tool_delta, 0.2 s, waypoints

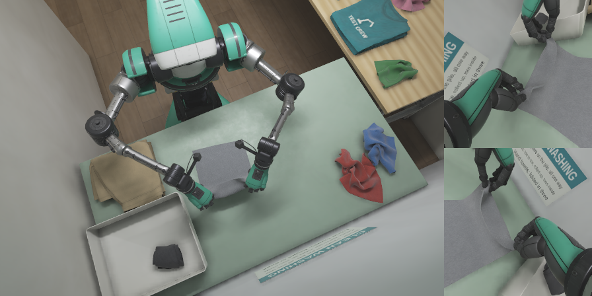R -87 1074 120, 0 100 1, 81 0 -59, 0, tips 14 46 122, 16 60 126, 3 55 124, -12 51 122, -28 54 109. L 94 1074 175, 0 100 0, 34 0 94, 0, tips 23 -42 123, 26 -56 126, 4 -55 126, -12 -49 121, -28 -51 109. Base. Camera 1206, -2 96 29, 100 2 0

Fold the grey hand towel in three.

R487518519500500500500t505526486i503478491m501493497l500500500 L486482519500500500500t497470484i493520491m500510494r500500500l500500500 B500500500
